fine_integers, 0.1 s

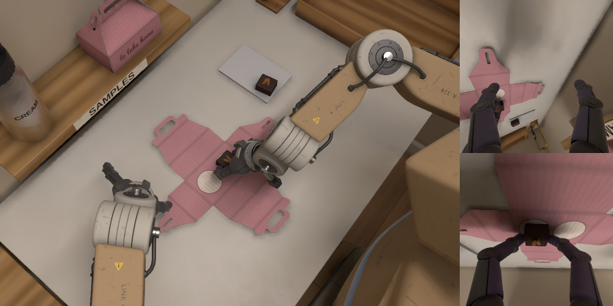R 477 -5 25, 50 0 -87, 1 100 0, 37, tips 0 -27 146, 0 27 146. L 550 192 109, 46 -31 -83, 88 23 40, 126, tips 0 74 146, 0 -73 147. Base. Camera 185 348 1003, 28 -34 -90, -75 -66 2
47658,-525,2532,168,26178,-12,3696,0,-2697,14567,0,2659,14629,55028,19189,10945,16503,19467,827,12610,0,7379,14638,0,-7291,14682,0,0,0

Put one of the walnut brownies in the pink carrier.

47651,-535,2502,170,26182,-5,2254,0,-2537,14522,0,2360,14563,54975,19143,11008,16540,19402,917,12610,0,7409,14597,0,-7373,14659,20,4,-1
